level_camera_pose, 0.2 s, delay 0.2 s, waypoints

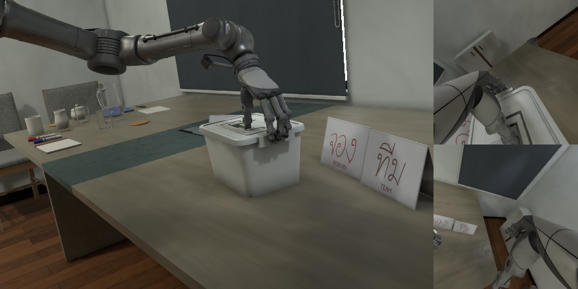R 17 -192 661, 0 100 0, 98 0 -18, 104, tips 9 -10 133, 25 112 135, 7 113 135, -11 113 131. L 70 223 931, -6 100 0, -52 -3 86, 94, tips 9 9 133, 25 -101 136, 6 -102 136, -11 -106 131. Camera 373, -3 25 97, 99 14 0
R504452415500600500598500482104t500500500i500500500m500500500r500500500 L517556483494600500448497586094t500500500i500500500m500500500r500500500

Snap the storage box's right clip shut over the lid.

L517556483494600499448498586104t499509495i500487498m500488499r500492499
